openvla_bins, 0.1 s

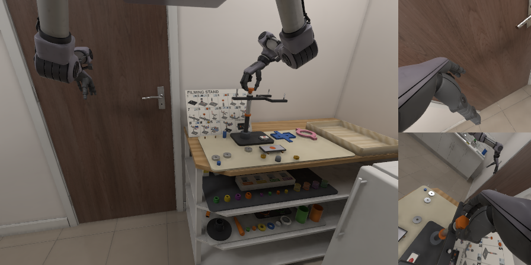R 273 -234 983, -1 92 38, -98 6 -17, 31, tips 15 22 124, 22 68 125, 5 69 125, -11 40 64, -27 38 57. L -581 -199 981, -1 92 38, 19 38 -91, 96, tips 15 12 123, 26 -105 124, 5 -106 125, -16 -106 122, -40 -102 103. Base. Camera 471, 1 -92 -38

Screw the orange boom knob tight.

128 128 128 128 157 140 44 128 128 128 128 128 128 128 128 128 128 128 127 128 128 128 128 128 128 128 128 128 255 128 128 128 128 128 128 128 128 128 128 128 128 128 128 128 128 128 128
